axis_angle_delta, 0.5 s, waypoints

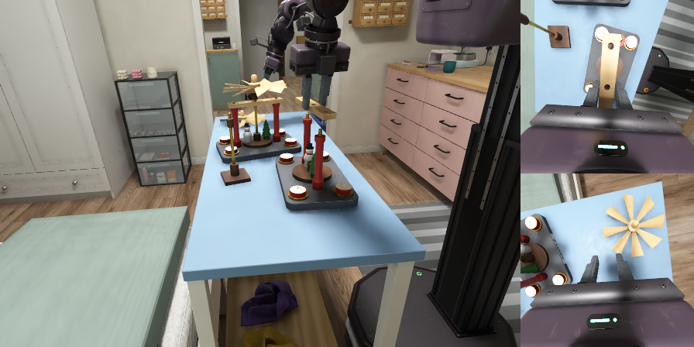R 512 -505 976, 39 -4 -92, -10 -100 0, 32. L 435 24 1035, 3 -20 -98, -99 -15 0, 28. Base. Camera 595 684 1193, -5 -90 -44, -100 7 -4

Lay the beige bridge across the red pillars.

right position: 7.1 -8.5 -3.9; rotation: -0.04 -0.28 -0.96 11.4
left position: -0.5 -2.5 -2.6; rotation: -0.07 -0.02 -1.00 9.1; gripper: 1.8
base: 0.0 0.0 0.0
